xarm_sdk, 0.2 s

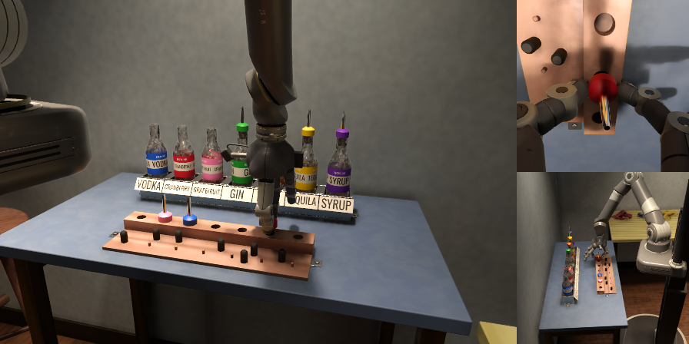R 480 -185 72, 5 1 -100, 96 29 5, 26, tips 0 -26 175, 30 106 171, 0 24 178, -30 106 171. Camera -139 -516 406, 82 48 -31, 51 -86 1
arm.set_servo_cartesian([480.1, -184.8, 71.8, 177.3, 0.1, 107.0])
arm.set_gripper_position(147)
arm.move_thumb(0.0, -25.9, 175.3)
arm.move_index(30.3, 106.2, 171.1)
arm.move_middle(0.0, 23.8, 177.7)
arm.move_ring(-30.3, 106.0, 171.2)

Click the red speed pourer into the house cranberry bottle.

arm.set_servo_cartesian([480.1, -184.9, 81.7, 177.2, 0.1, 107.0])
arm.set_gripper_position(65)
arm.move_thumb(0.0, -15.8, 172.6)
arm.move_index(30.3, 101.1, 173.1)
arm.move_middle(0.0, 5.9, 171.0)
arm.move_ring(-30.3, 102.0, 173.2)
